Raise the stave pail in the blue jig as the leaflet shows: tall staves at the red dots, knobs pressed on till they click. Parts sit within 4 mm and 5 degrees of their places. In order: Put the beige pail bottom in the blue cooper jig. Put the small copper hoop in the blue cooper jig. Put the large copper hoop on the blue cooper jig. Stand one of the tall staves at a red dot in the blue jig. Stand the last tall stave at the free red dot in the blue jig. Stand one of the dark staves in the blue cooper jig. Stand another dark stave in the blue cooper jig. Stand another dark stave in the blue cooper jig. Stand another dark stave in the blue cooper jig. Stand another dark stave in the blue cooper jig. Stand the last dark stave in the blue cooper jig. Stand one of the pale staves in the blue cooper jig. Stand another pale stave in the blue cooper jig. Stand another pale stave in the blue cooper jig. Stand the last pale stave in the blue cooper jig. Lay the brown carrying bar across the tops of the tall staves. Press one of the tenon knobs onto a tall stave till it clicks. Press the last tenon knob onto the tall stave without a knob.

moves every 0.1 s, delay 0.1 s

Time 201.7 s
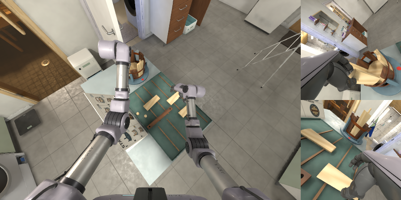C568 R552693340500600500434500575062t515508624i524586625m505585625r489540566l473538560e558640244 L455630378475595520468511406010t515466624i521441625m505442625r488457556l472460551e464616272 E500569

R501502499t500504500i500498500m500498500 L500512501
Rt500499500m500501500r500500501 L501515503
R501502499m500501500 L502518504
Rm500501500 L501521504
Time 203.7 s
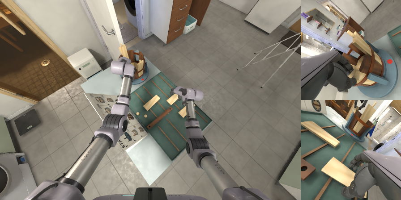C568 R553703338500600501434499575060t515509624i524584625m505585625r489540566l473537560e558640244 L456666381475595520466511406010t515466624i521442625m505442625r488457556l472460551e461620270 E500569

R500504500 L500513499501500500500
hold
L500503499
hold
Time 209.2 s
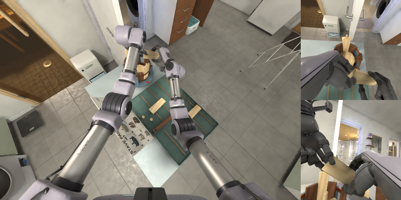C568 R506638388437562546502441581043t515517624i523575625m505575625r488543555l472540551e538623266 L492629382573568511564438455009t515465624i521441625m505441625r488459558l473461553e469594284 E500569

R499500500 Lt502483494i499509497m500509496r500499498l500499498 B530549501
Lr500499499 B528545501
Lt502484495m500508497r500499499 B523537500
Lt502485495i499508497r500499499l500499499 B515525500
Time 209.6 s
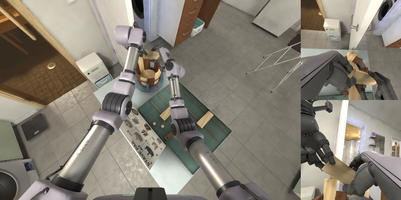C568 R506637388436562547502441581043t515517624i523576625m505575625r488543555l472540551e539623265 L491629382573568511564438455010t515466624i521441625m505441625r488458556l472461552e470594284 E500569

B507512500
Lm500507497
Lt502486496
hold
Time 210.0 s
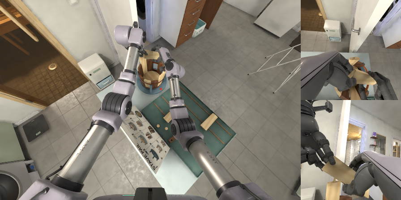C568 R506638388437562546502441581043t515517624i523575625m505575625r488543555l472540551e538623266 L492629382573567510564438455010t515466624i521441625m505441625r488457556l472460551e469594284 E500569

Lt502485495
hold
Rt501515498
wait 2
R500498500t500509499i500496500m500496500 L500498500
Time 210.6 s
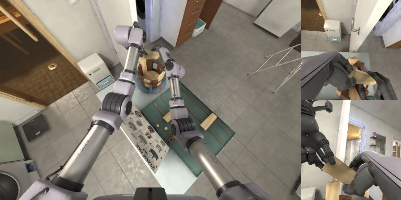C568 R506638388437562546502441581043t515517624i523576625m505575625r488543555l472540551e538623266 L492629382573567510564438455010t515466624i521441625m505441625r488457556l472460551e469594284 E500569

R500496500t500501500i500499500m500499500 L500496500
Rt500499500i500501500m500501500
hold
Rt500499500i500501500m500501500
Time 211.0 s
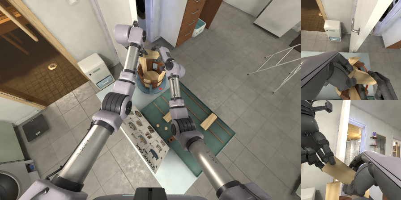C568 R506637388437562546502441581047t514515624i523577625m505577625r488543555l472540551e538623266 L492628382573567510564438455010t515466624i521441625m505441625r488457556l472460551e469594284 E500569

R501499499i500501500m500501500
R505495496t501496500i500504500m500504500
R511491493t501492500i501507500m500508500r500498504l500499503 L500500500500501500500
R519488489500500498500t501491500i501508500m500508500r500497506l500499504 L500500499501504501500
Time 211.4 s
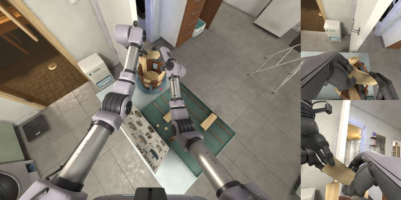C568 R508635386437562547502441581055t515511625i524581625m505581625r488542556l472540551e539625264 L492628382573567510564438454010t515466624i521441625m505441625r488457556l472460551e469594284 E500569

R526489486500500495500t500495500r500498508l500499504 L500499498502509502500
R534500484500499489500t500499500i500502500l500499505 L499498495505520504500
R539513484499498484500r500500504l500499504 L497498493508529505500
R540522481498497480500t500501500l500499503 L496498492511534506500
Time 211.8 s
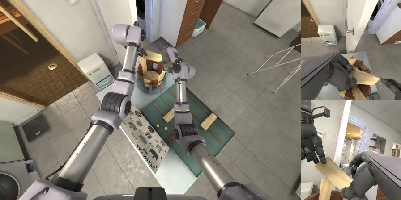C568 R522635380446571546492442581064t515507625i524586625m505586625r489540564l473538558e545630260 L491628380570571496552445435010t515466624i521441625m505441625r488457556l472460551e468595284 E500569

R537526477496495478500r500500502 L495498491512536506500
R533530471494494477500l500500501 L494498491513536507500
R528531468493493479500 L494498492514535507500
R524532463492492481500 L492497492515536508500
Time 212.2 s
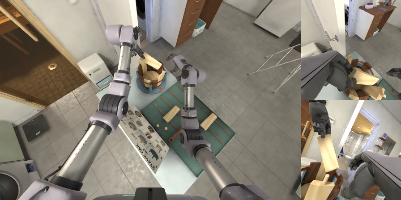C568 R537647368468587537469454583064t515507625i524586625m505586625r489540566l473538559e551635253 L488627375555580477516463408010t515466624i521441625m505441625r488457556l472460551e465598284 E500569

R520532460492492482500 L491497492516536508500
R516532459491492484500 L491496494517535508500
R512531458490492486500 L490496495517533507500
R509531457491492488500 L490496496518533508500
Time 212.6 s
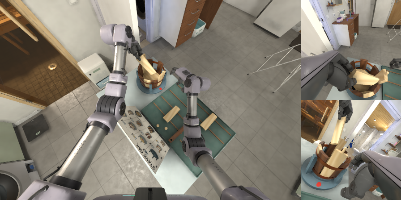C568 R545661351486596523451473583064t515507625i524586625m505586625r489540566l473538559e553640244 L484626373533591476470486406010t515466624i521441625m505441625r488457556l472460551e461600284 E500569

R506532455491492490500 L490496496519533508500
R503532454491492492500 L490496497520532508500
R501530455492492493500 L490496499521531508500
R498530455493493495500 L490495500521531508500
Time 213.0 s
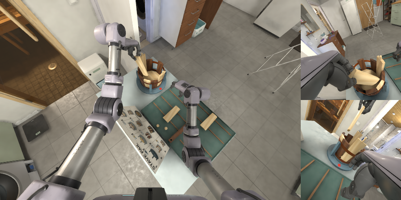C568 R547674331497599511439490579064t515507625i524586625m505586625r489540566l473538559e553645231 L479625372513599494431505428010t515466624i521441625m505441625r488457556l472460551e458602283 E500569

R497532454493494496500 L491494501522531509500
R495531455494495498500 L491494502523530509500
R493530456495495499500 L492496502522528508500
R492526462496496500500 L495505502517521506500
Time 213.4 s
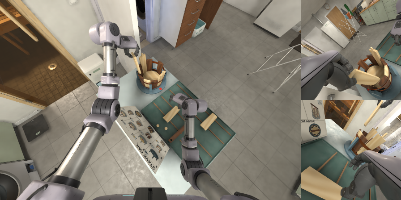C568 R545687312500600502433498574064t515507625i524586625m505586625r489540566l473538559e550648216 L475622374504597523406512467010t515466624i521441625m505441625r488457556l472460551e455604283 E500569

R494520470 L498514502511513504500
R497511483499499500500 L500516502505507502500
R499504493 L501511501t503485495i499507498
R499501500 L501505501
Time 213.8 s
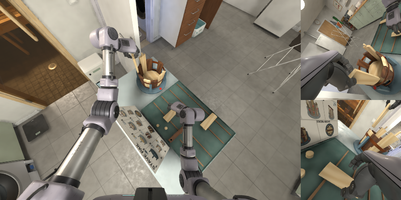C568 R544693303500600500431500572064t515507625i524586625m505586625r489540566l473538559e548648209 L474628375504595532403511480010t515466624i521441625m505441625r488457556l472460551e454606282 E500569

hold
hold
hold
Rt500501500i500499500m500499500 L500504501500501499500
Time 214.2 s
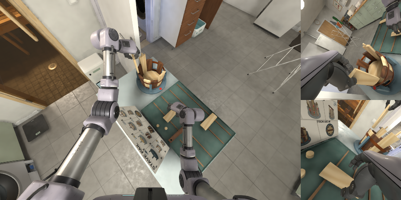C568 R544693303500600500431500572064t515507625i524586625m505586625r489540566l473538559e548648209 L475628375504595532403511480010t516466624i522440626m505441625r488457556l472460551e454606281 E500569

R500501500t500502500 L501508501499503498500t501486496
R500502500t500508500i500496500m500496500r500500498l500500499 L501510501
Rt499500500i500499500m500499500r500501500l500500501 L502511501500501499500
R500501500t500499500r500500501 L503515500t501487496
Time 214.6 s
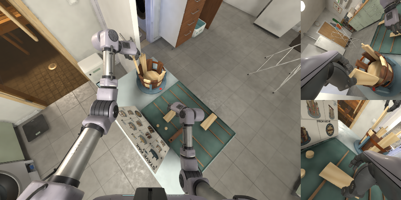C568 R544693303500600500431500572057t515512625i524583625m505583625r489540565l473538559e548648209 L475632375507595531402512483010t516466624i522440626m505441625r488457556l472460551e453606282 E500569

R500502500r500500501l500500501 L504518500i499507498m500506497
R500502500 L504521501t501488496
L503524501t500489496
R500501500 L503527501i500506498
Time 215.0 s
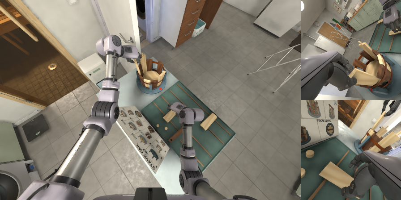C568 R544694303500600500431500572060t515509625i524584625m505584625r489540566l473538560e548648209 L477641376507595531402513483010t516466624i522441626m505441625r488457556l472460551e454607281 E500569

R500502500 L503530501m500505498
R500502500 L504530501500500501500t501487496m500506497
R500502500499500501500 L504530501t501486496i500507498
L504525501t501485495m500507497
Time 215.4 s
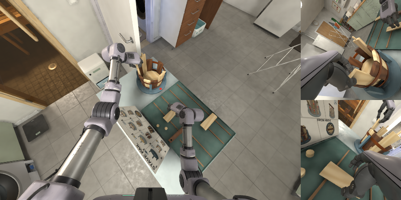C568 R543695303500600500431500572060t515509625i524584625m505584625r489540566l473538560e549648209 L478654376506595531402512483010t515466624i522441626m505441625r488457556l472460551e454608280 E500569

R501501501500500500500 L503521501
R500501500 L502515500
R500502500 L500509500
R500507500 L498507500t501487496
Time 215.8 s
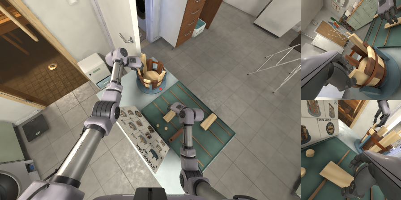C568 R544695303500600500431500572060t515509625i524584625m505584625r489540566l473538560e549648209 L479661376506595531402512483010t515466624i522441626m505441625r488457556l472460551e455607281 E500569

R500513500 L496506500
R500515500 L498506500
R500513500 L500507500
R500511500 L502509500
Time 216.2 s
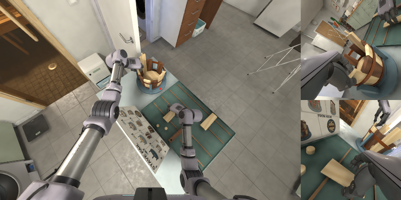C568 R544701303500600499431500572060t515509625i524584625m505584625r489540566l473538560e550648209 L478663376506595531402512483010t515466624i522441626m505441625r488457556l472460551e454606281 E500569

R500509500 L502511500
R500506500 L502513500
R500504500 L500512500500500499500
L499507501
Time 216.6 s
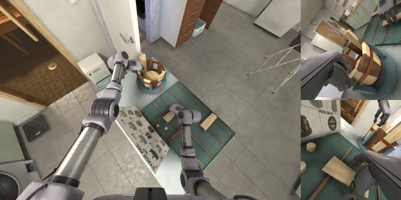C568 R544704303500600500431500572060t515509625i524584625m505584625r489540566l473538560e550648209 L479669376507595531402512483010t515466624i522441626m505441625r488457556l472460551e454603283 E500569

Lt501488496m500506497
hold
hold
Lt501487496
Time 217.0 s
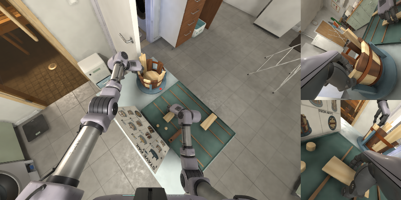C568 R544704303500600500431500572060t515509625i524584625m505584625r489540566l473538560e550648209 L479669376507595531402513483010t515466624i521441626m505441625r488457556l472460551e453602284 E500569

Rt500501500i500499500m500498500 Lt501490497i500505498m500505498
Rt500505500i500495500m500495500 Lt500497499i500502499m500502499
Rt500508500i499492500m500495500 L500500499t500501500i500499500m500499500
Rt500509500i500495500m500495500
Rt500504500i500495500m500495500 Lt500501500i500499500m500499500
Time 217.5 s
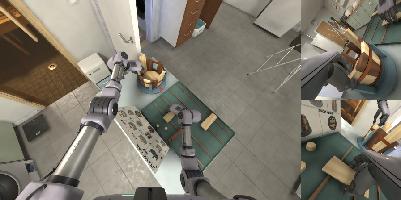C568 R544704303500600500431500572048t515515625i523578626m505579625r489540566l473538560e550648209 L479669376507595531402513483013t515468624i522440626m505440625r488457556l472460551e453603283 E500569

Rt500499500i500499500m500498500 Li500499500m500499500
Rt500511498i499493499m500495498r500500499l500500498 Lt500503500i500497500m500497500
R500497500t502525494i499488498m500490497r500500497 L500493500t500507500i501492500m500494500r500501503l500501502
R500492500t503533491i499484497m500486496l500500497 L499485500t500509500i501490500m500490500r500501505l500501504
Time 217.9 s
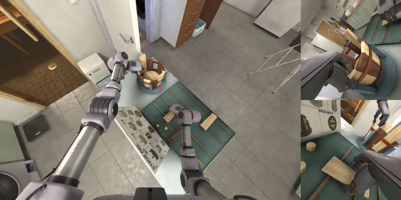C568 R544703303500600500431500572043t515518624i523576625m505576625r489540565l473538559e550648209 L479668376507595531402513483019t515471624i522436626m505437625r488458556l472460551e453604283 E500569

R500482501500500501500t503527493i499486497m500488496r500500497 L499476499499500499500t500511500i501489500m500489500r500501505l500501504
R498474503499502502500t502525494i499485497m500486497r500500497l500500498 L501470496497499497500t500511500i501489500m500488500r500501506l500501505
R491470512496507508500t502521496i499487498m500488498l500500498 L509468490493499491500t500509500i501492500m500491500r500501505l500501504
R483470520492513515500t502519496i499489498m500491498r500500497l500500498 L517470482487499485500t500505500r500501504l500501504
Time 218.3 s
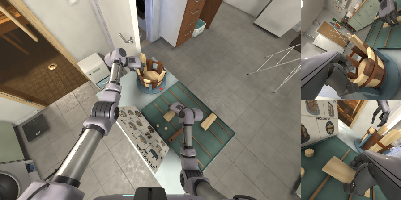C568 R542694305495600498434498575042t515518624i523576625m505575625r489540561l473538556e549648211 L480656374512596527403517481046t515484624i523423626m505423625r489459564l473462557e454609280 E500569

R477468529489517521500t501516497i499491499m500493498l500500498 L523470476482500482500l500501502
R474466532486519525500t501512498i499492499m500494498r500501497l500501498 L526469472480501480500
R474463534484519526500t501510499i499493499m500495499r500501497l500501498 L524467468479503480500r500500501
R475461533483519526500i499494499l500501498 L520467466478505482500
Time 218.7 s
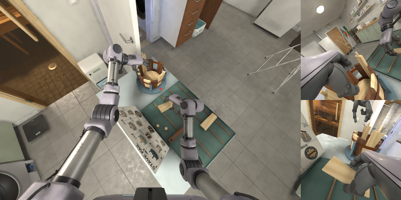C568 R530680317461591485457496590043t515517624i523576625m505576625r488541558l473539553e550647224 L491643361537593501410536475050t515486624i523421626m505421625r489460566l473462559e452612278 E500569

R475456533481518526500r500501498l500501498 L517465464478508484500
R477455531480516525500t502513498i500494499 L514466465480509486500
R480453529480514524500 L510471466482510489500
R482455526481512523500 L508479468484510491500
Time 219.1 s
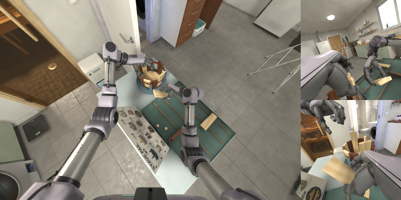C568 R519660330427564476478512597043t515517624i523576625m505576625r488542556l472540551e551643238 L497629346552580471415546474050t515486624i523421626m505421625r489460566l473462559e451614276 E500569

R488466519485509516500i499493499m500494499r500501500l500501499 L509493477489507494500
R494481510491505509500t501513498 L511506486493504497500
R498493503t501514498 L509510493
R499498501499501501500 L505507497
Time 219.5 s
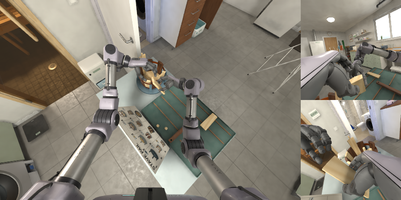C568 R515649335416548474484523596043t515517624i523576625m505576625r488543556l472540551e552640245 L501629338553574459415547475050t515486624i523421626m505421625r489460566l473462559e453616275 E500569

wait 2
Rt501513498
hold
L501500501t500498500i500502500m500501500
L503501500500499501500t500494500i499506500m500505500
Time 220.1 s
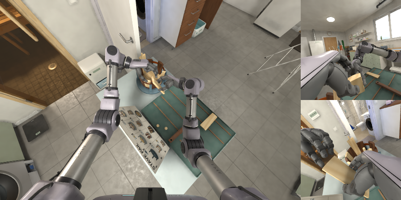C568 R515649335416547474484524596043t515517624i523576625m505576625r488543556l472540551e552640245 L502630338554574459416547475050t515486624i523421626m505421625r489460566l473462559e453616275 E500569

L505503500499498501500t500491500i499509500m500508500
L507506499499498501500t500489500i499510499m500510500
L506509499499499502500t500489500i499510499m500511500
L506509498t500490500i499511500m500511500
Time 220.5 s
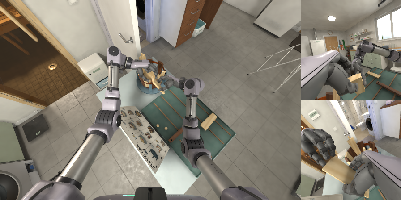C568 R515649335416548474484524596043t515517624i523576625m505576625r488543556l472540551e552640244 L504631338553574459415546472030t515476624i522431625m505430625r489460566l473462559e455617274 E500569

L505508499t500490500i499509500m500510500
L503506499t501494498i500503499m500503499r500500499
L501503500t500501500i500501500m500501500r500501500
Lt501493498i500504499m500504499r500500499
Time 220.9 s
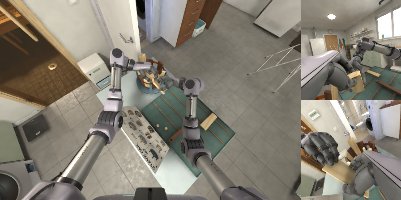C568 R515649335416548474484524596043t515517624i523576625m505576625r488543556l472540551e552640244 L505634337553575459415545472013t515467624i522440625m505439625r489460566l473462559e456617273 E500569

Lt502482494i499511497m500510496r500500497l500500498
Lt503470487i499516494m500514493
Lt503471487m500514493r500500497l500500497
L500500500t503474489m500513494r500500497 B500499499
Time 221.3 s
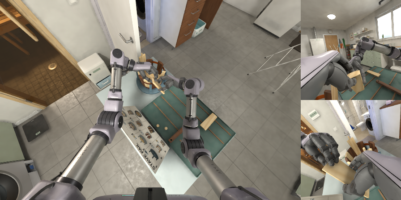C568 R515649335416548474484524596043t515517624i523576625m505576625r488543556l472540551e552640244 L506634337553575459415545472009t514465623i521441625m505441624r489460563l473462557e456617273 E500569

Lt504475490i499514495m500512494l500500498 B504496491
Lt503477491i499513495m500511495r500500497l500500498 B511491476
Lt503479492i499512496r500499497l500500498 B519484458
Lt503481493i499511496m500510496l500499498 B524477444
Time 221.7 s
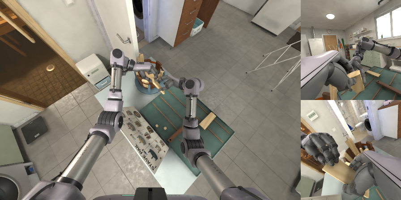C568 R515649335416547475484524596043t515517624i523576625m505576625r488543556l472540551e554640245 L505635337553575459415545472009t514465624i521441625m505441625r489460560l473462555e459617275 E500569

Lt502482493i499510496m500509496r500499498l500499498 B528472434
Lt502483494m500508496r500499498l500499498 B529471431
Lt502484495i499509497l500499498 B528473434
Lr500499499 B524478443
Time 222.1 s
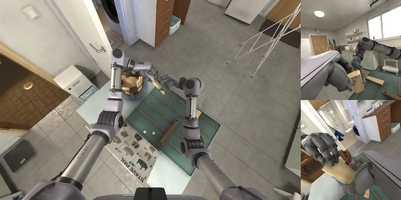C568 R515649335416548475484523596043t515517624i523576625m505576625r488543556l472540551e554640245 L506634338553574459415545472009t515466624i521441625m505441625r488458557l473461552e459617275 E500569

Lt502483494r500499499l500499499 B519483455
Lm500508497l500499499 B513489470
hold
hold
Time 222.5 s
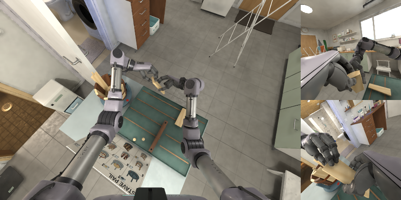C568 R515649336416548475484523596043t515517624i523576625m505576625r488543556l472540551e552640244 L506634338553575459415545472009t515466624i521441625m505441625r488457556l472460551e456617273 E500569

Lt502484495
hold
R502499501
Lt502485495i499508497m500507497
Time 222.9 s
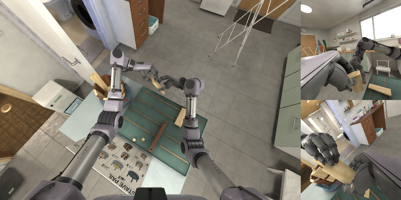C568 R515649335416548474484524596043t515517624i523576625m505576625r488543556l472540551e552640244 L506634337553575459415545472009t515466624i521441625m505441625r488457556l472460550e456617273 E500569

hold
Lt502486495
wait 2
R500498500t501508499i500495500m500496499 L500498500
R500496500t500502500i500499500m500499500 L500496500
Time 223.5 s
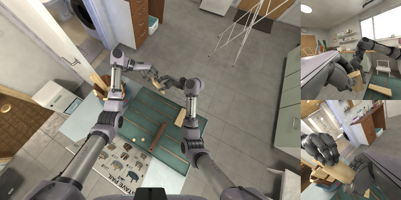C568 R515649335416548474484524596043t515517624i523576625m505576625r488543556l472540551e552640245 L506634337553575459415545472010t515466624i521442625m505441625r488457556l472460550e456617273 E500569

Rt500499500i500501500m500501500 Lt502484495
hold
Rt500499500i500501500m500501500
R502499501i500501500m500501500
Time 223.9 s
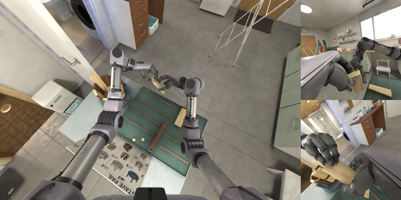C568 R515648335416548474484524596047t515515624i523578626m505577626r488543556l472540551e552640245 L506633337553575459415545472010t515466624i521441625m505441625r488457556l472460550e456617273 E500569

R507496502t500497500i500503500m500503500
R514493504t500494500i501506500m500507500r500499503l500499503 L499500501
R521493504501499499500t500491500i501508500m500508500r500498506l500499504 L495499504499498502500
R525497501504497496500t500494500i501506500r500497507l500499504 L488499510497495506500
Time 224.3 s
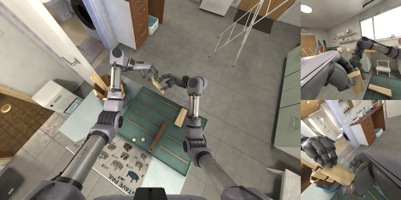C568 R520646337416548474484523596059t515510625i524584626m505584626r488542559l472540553e557639246 L505633338552575459415544471010t515466624i521441625m505441625r488457556l472460550e456617273 E500569

R526511492509494492500i500503500r500498506l500499505 L472498521494488512500t501486495
R524526483513491488500r500499504 L457497530492481517500
R522536476515488485500r500500503l500499504 L446494534492476519500
R523540472517485483500t500501500l500499502 L442492535492474519500
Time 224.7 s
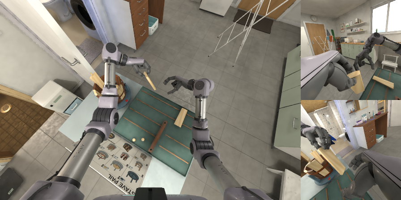C568 R531655331429565475475510596065t515507625i524587626m505586626r489540565l473538558e564641241 L488632349545581463418521447010t514466624i521441625m505441625r488457556l472460550e449613277 E500569

R523540471517484483500 L442489533492473517500
R524538470516483483500 L441488532493472516500t502485495i499509497m500508496
R525537469516481482500 L438487530495470515500
R524534469516481482500 L439486527496471513500
